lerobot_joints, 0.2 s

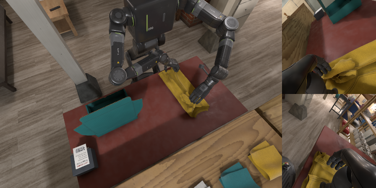R joints 63 28 -98 127 44 -54 23, 241 42 64, 0 -1 -100, 14 99 -1, 47, tips 15 16 124, 21 78 125, 4 78 125, -12 79 121, -28 80 109. L joints 75 30 -92 75 103 -47 -43, 519 62 69, 0 1 -100, -20 98 1, 47, tips 15 -16 124, 21 -78 125, 4 -77 125, -12 -78 122, -28 -80 109. Torso joints 340. Base. Camera 774 -422 932, -45 18 -88, 44 90 -5
{"right_j1.pos": 63.5, "right_j2.pos": 28.4, "right_j3.pos": -98.1, "right_j4.pos": 126.6, "right_j5.pos": 44.4, "right_j6.pos": -53.9, "right_j7.pos": 23.3, "right_grip.pos": 49, "right_thumb_x.pos": 15.2, "right_thumb_y.pos": 15.8, "right_thumb_z.pos": 124.5, "right_index_x.pos": 20.9, "right_index_y.pos": 78.0, "right_index_z.pos": 125.4, "right_middle_x.pos": 4.0, "right_middle_y.pos": 78.0, "right_middle_z.pos": 125.2, "right_ring_x.pos": -12.2, "right_ring_y.pos": 78.6, "right_ring_z.pos": 121.4, "right_little_x.pos": -27.7, "right_little_y.pos": 80.0, "right_little_z.pos": 109.2, "left_j1.pos": 74.8, "left_j2.pos": 29.6, "left_j3.pos": -92.3, "left_j4.pos": 75.3, "left_j5.pos": 103.5, "left_j6.pos": -47.1, "left_j7.pos": -43.0, "left_grip.pos": 49, "left_thumb_x.pos": 14.8, "left_thumb_y.pos": -15.6, "left_thumb_z.pos": 124.2, "left_index_x.pos": 21.0, "left_index_y.pos": -78.0, "left_index_z.pos": 125.1, "left_middle_x.pos": 3.9, "left_middle_y.pos": -77.5, "left_middle_z.pos": 124.9, "left_ring_x.pos": -12.5, "left_ring_y.pos": -78.5, "left_ring_z.pos": 121.6, "left_little_x.pos": -27.7, "left_little_y.pos": -80.2, "left_little_z.pos": 109.1, "t1.pos": 339.6, "forward.pos": 0.0, "left.pos": 0.0, "turn_left.pos": 0.0}

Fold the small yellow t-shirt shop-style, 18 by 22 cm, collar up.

{"right_j1.pos": 63.7, "right_j2.pos": 29.2, "right_j3.pos": -94.3, "right_j4.pos": 129.7, "right_j5.pos": 43.0, "right_j6.pos": -58.6, "right_j7.pos": 30.6, "right_grip.pos": 49, "right_thumb_x.pos": 15.1, "right_thumb_y.pos": 15.2, "right_thumb_z.pos": 124.4, "right_index_x.pos": 21.3, "right_index_y.pos": 78.3, "right_index_z.pos": 125.5, "right_middle_x.pos": 4.3, "right_middle_y.pos": 77.7, "right_middle_z.pos": 125.0, "right_ring_x.pos": -12.1, "right_ring_y.pos": 78.6, "right_ring_z.pos": 121.4, "right_little_x.pos": -27.7, "right_little_y.pos": 80.1, "right_little_z.pos": 109.2, "left_j1.pos": 77.8, "left_j2.pos": 33.5, "left_j3.pos": -93.8, "left_j4.pos": 81.9, "left_j5.pos": 99.6, "left_j6.pos": -44.4, "left_j7.pos": -31.7, "left_grip.pos": 49, "left_thumb_x.pos": 15.0, "left_thumb_y.pos": -15.0, "left_thumb_z.pos": 124.1, "left_index_x.pos": 20.9, "left_index_y.pos": -77.9, "left_index_z.pos": 124.5, "left_middle_x.pos": 4.3, "left_middle_y.pos": -78.1, "left_middle_z.pos": 124.8, "left_ring_x.pos": -12.9, "left_ring_y.pos": -77.6, "left_ring_z.pos": 121.7, "left_little_x.pos": -27.6, "left_little_y.pos": -80.4, "left_little_z.pos": 109.0, "t1.pos": 339.8, "forward.pos": 0.0, "left.pos": -0.1, "turn_left.pos": 0.0}
